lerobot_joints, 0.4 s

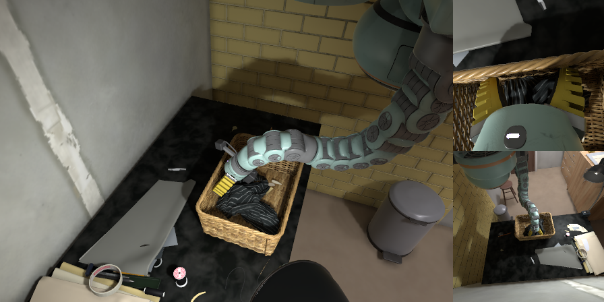R joints 68 5 10 24 8 -27 -156, 312 -433 86, -1 -53 -84, -100 2 0, 75. Torso joints 649. Camera 892 -209 818, -67 -25 -70, -35 94 0
{"j1.pos": 68.3, "j2.pos": 4.6, "j3.pos": 10.3, "j4.pos": 24.5, "j5.pos": 8.1, "j6.pos": -27.2, "j7.pos": -155.9, "grip.pos": 86, "t1.pos": 648.9}

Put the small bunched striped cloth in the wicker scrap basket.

{"j1.pos": 67.4, "j2.pos": 6.1, "j3.pos": 10.7, "j4.pos": 22.7, "j5.pos": 8.8, "j6.pos": -26.3, "j7.pos": -157.1, "grip.pos": 85, "t1.pos": 648.9}
